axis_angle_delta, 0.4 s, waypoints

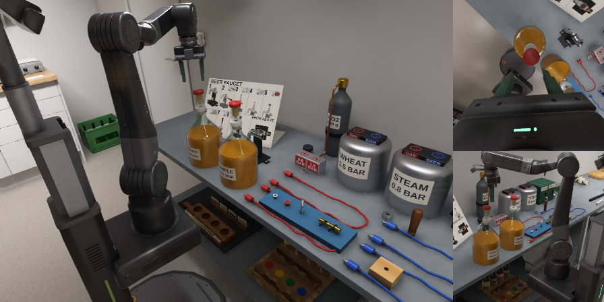R 396 197 393, -2 -4 -100, 80 -61 1, 61. Base. Camera -176 -815 714, 49 72 -49, 80 -60 -7

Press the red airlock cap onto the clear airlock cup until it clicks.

position: -2.1 -1.3 1.7; rotation: -0.04 0.96 -0.27 0.3
base: -0.1 0.1 0.0
